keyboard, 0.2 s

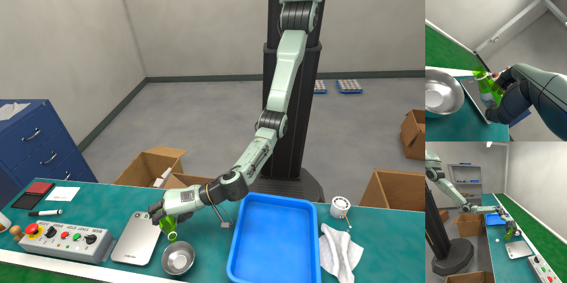R -223 652 448, -56 81 16, -82 -53 -21, 49, tips 20 20 148, 31 87 149, 8 89 149, -14 51 68. Camera 1501, -7 61 79, 99 11 0

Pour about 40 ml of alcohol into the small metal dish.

> a5 f9 i5 j3 x15
